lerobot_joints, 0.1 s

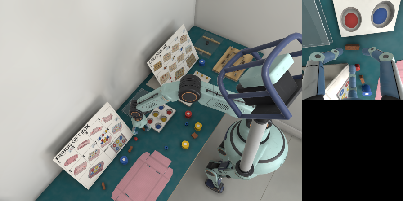R joints -27 53 74 -5 46 -112, 534 286 41, 3 0 -100, -79 61 -2, 55, tips 0 -36 147, 31 18 146, -31 18 146. Torso joints 292. Base. Camera -24 741 1443, 37 -39 -84, -80 -59 -8
{"j1.pos": -27.5, "j2.pos": 52.7, "j3.pos": 74.5, "j4.pos": -5.2, "j5.pos": 45.5, "j6.pos": -111.6, "grip.pos": 39, "thumb_x.pos": 0.0, "thumb_y.pos": -35.8, "thumb_z.pos": 146.5, "index_x.pos": 30.5, "index_y.pos": 17.7, "index_z.pos": 146.2, "middle_x.pos": -31.1, "middle_y.pos": 17.6, "middle_z.pos": 146.2, "t1.pos": 291.9, "forward.pos": 0.0, "left.pos": 0.0, "turn_left.pos": 0.0}

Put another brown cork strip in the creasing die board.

{"j1.pos": -27.4, "j2.pos": 54.6, "j3.pos": 74.3, "j4.pos": -6.0, "j5.pos": 43.6, "j6.pos": -111.0, "grip.pos": 34, "thumb_x.pos": 0.0, "thumb_y.pos": -29.8, "thumb_z.pos": 146.5, "index_x.pos": 26.5, "index_y.pos": 14.7, "index_z.pos": 146.2, "middle_x.pos": -26.1, "middle_y.pos": 15.6, "middle_z.pos": 146.1, "t1.pos": 291.9, "forward.pos": -0.2, "left.pos": -0.2, "turn_left.pos": 0.0}
